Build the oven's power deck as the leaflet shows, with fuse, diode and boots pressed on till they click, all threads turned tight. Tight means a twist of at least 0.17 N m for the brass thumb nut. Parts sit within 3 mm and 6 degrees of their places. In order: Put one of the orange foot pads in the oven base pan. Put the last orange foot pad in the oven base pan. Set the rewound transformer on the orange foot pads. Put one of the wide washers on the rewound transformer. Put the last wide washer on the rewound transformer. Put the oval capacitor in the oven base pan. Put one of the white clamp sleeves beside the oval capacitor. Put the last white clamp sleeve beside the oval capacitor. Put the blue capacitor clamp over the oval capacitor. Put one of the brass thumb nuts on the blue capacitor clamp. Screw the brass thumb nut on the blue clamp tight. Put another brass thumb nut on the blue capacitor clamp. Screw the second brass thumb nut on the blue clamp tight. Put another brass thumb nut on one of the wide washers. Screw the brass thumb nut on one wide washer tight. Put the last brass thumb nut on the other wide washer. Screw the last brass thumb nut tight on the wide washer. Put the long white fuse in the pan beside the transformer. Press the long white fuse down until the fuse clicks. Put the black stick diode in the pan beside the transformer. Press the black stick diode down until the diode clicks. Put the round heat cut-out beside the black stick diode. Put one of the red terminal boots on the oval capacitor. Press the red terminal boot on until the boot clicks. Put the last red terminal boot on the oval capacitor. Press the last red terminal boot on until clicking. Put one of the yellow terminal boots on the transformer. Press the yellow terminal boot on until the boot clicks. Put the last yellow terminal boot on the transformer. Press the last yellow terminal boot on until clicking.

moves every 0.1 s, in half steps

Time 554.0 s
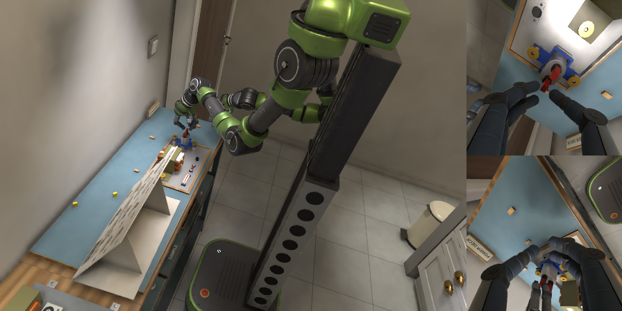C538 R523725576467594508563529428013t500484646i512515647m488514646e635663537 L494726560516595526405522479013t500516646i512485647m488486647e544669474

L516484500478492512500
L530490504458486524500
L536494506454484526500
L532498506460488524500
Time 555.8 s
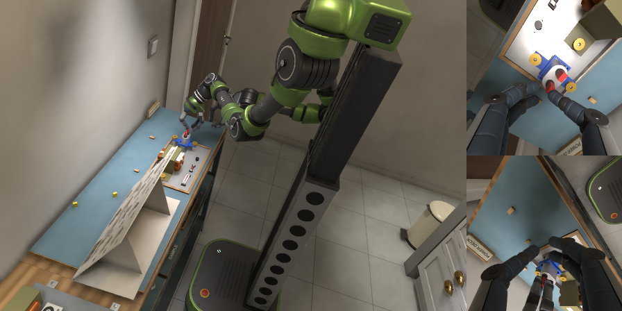C538 R523725576467594508563529428013t500484646i512515647m488514646e635663537 L498726561498600500405498468012t500514644i512485647m488486647e545664486

L508526494
hold
L508526494t500503504
L508518494
L508508494t500504504
L508502494
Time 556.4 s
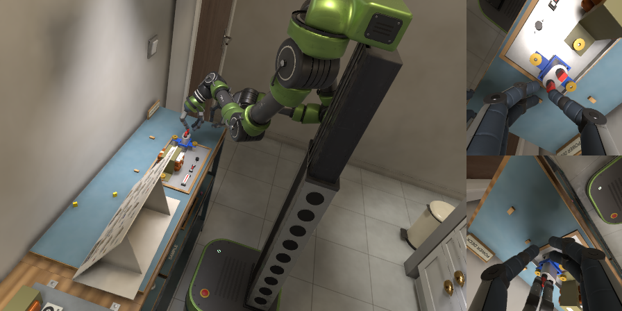C538 R524725576467594508563529428013t500484646i512515647m488514646e635663537 L498726561498600500405498468013t500515646i512485647m488486647e545664486

L506494494
L504490494
L504482494t500501500
L502470494502500498500
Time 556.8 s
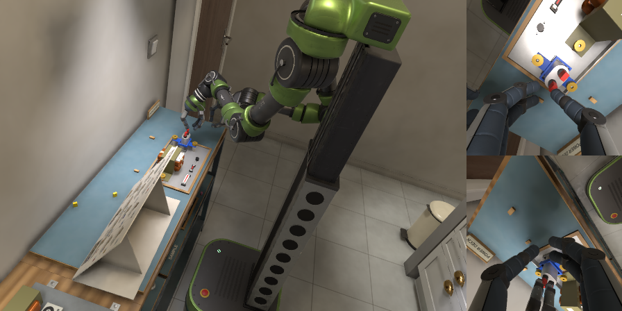C538 R523725576467594508563529428013t500484646i512515647m488514646e635663537 L499725560500600500405500468016t500518648i512485647m488486647e546664485

L498456492504498502500t500499498
L482444482512494506500t500498498
L462438468520486512500
L436444448528464516500
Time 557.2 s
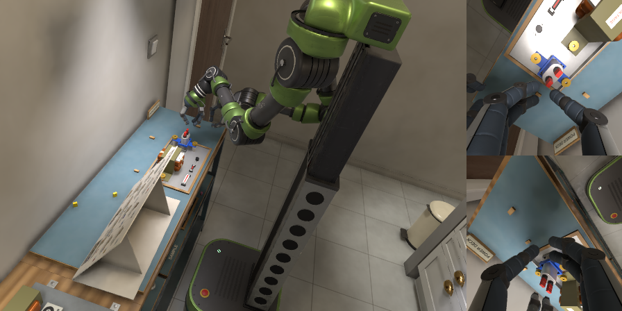C538 R523725576467594508563529428013t500484646i512515647m488514646e635663537 L497717559497600504406499465014t500516646i512485647m488486647e546666482

L416460430532442518500
L406478415534422516500
L403494409532412514500
L405506403530406510500
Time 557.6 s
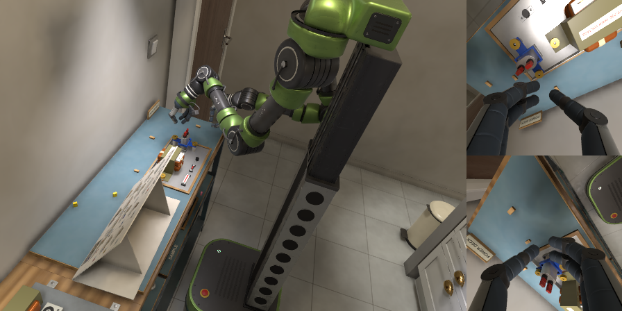C538 R523725576467594508563529428013t500484646i512515647m488514646e635663537 L483712548485597518424500436014t500516646i512485647m488486647e545669473

L407512401528404506500
L411518397528404504500
L413522398526404502500
L417526394526404500500
